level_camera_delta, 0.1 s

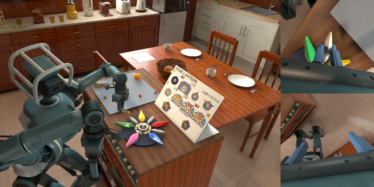R -133 632 530, 0 100 0, -1 0 -100, 110. L -97 827 1085, -1 100 0, 51 1 86, 17. Base. Camera 911, 1 55 83, 100 -2 0

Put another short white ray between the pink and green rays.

R500500500 L517500455500465500483 B500500500
